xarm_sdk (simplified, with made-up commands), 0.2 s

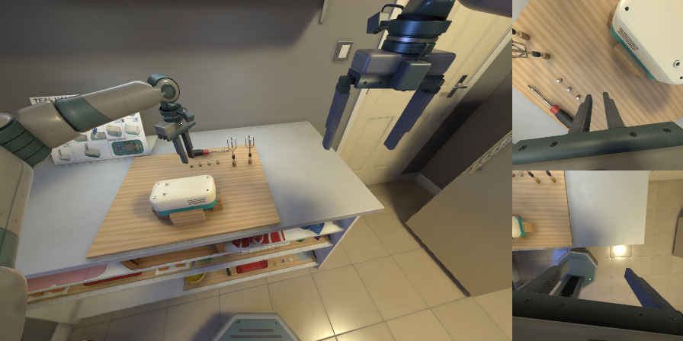R 452 -224 1194, 0 0 -100, 0 -100 0, 128. L 661 270 979, -1 0 -100, -90 43 1, 25. Base. Camera 138 0 1406, 73 0 -69, 0 -100 0
right.set_servo_cartesian([451.5, -224.4, 1193.7, 179.9, 0.1, -0.1])
right.set_gripper_position(850)
left.set_servo_cartesian([660.9, 269.6, 978.9, 179.5, -0.5, -115.3])
left.set_gripper_position(168)
base.move(0.0, 0.0, 0.0)

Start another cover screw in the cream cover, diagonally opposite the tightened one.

right.set_servo_cartesian([451.5, -224.5, 1193.5, 180.0, 0.1, -0.1])
left.set_servo_cartesian([707.1, 262.6, 950.8, 179.8, 0.1, -88.8])
